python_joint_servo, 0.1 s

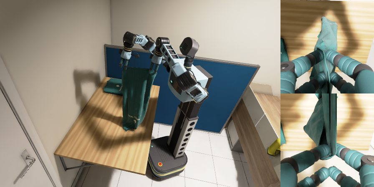R joints 130 16 -98 61 113 -109 -16, 520 -116 632, 15 -9 -98, 50 87 0, 1, tips 18 -4 129, 19 13 132, -19 8 130, -19 -4 127. L joints 132 18 -79 94 -54 102 145, 335 -9 634, 14 -9 -99, 50 87 0, 0, tips 19 4 132, 19 -11 132, -19 -7 132, -19 9 131. Torso joints 847. Base. Camera 811 936 1259, -30 -72 -62, -94 33 8
right.servo_j([2.272, 0.286, -1.717, 1.065, 1.964, -1.897, -0.272])
right.gripper.move(0.001)
right.move_thumb(0.018, -0.004, 0.129)
right.move_index(0.019, 0.013, 0.132)
right.move_middle(-0.019, 0.008, 0.130)
right.move_ring(-0.019, -0.004, 0.127)
left.servo_j([2.310, 0.308, -1.375, 1.633, -0.949, 1.782, 2.536])
left.gripper.move(0.000)
left.move_thumb(0.019, 0.004, 0.132)
left.move_index(0.019, -0.011, 0.132)
left.move_middle(-0.019, -0.007, 0.132)
left.move_ring(-0.019, 0.009, 0.131)
torso.move(0.847)
base.move(0.000, 0.000, 0.000)

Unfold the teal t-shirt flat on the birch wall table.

right.servo_j([2.269, 0.284, -1.714, 1.060, 1.959, -1.899, -0.274])
right.gripper.move(0.000)
right.move_thumb(0.018, 0.002, 0.126)
right.move_index(0.019, 0.004, 0.129)
right.move_middle(-0.019, 0.003, 0.127)
right.move_ring(-0.019, 0.002, 0.124)
left.servo_j([2.310, 0.309, -1.374, 1.636, -0.949, 1.781, 2.537])
left.move_thumb(0.019, -0.028, 0.109)
left.move_index(0.019, 0.033, 0.096)
left.move_middle(-0.019, 0.035, 0.095)
left.move_ring(-0.019, -0.032, 0.096)
torso.move(0.873)
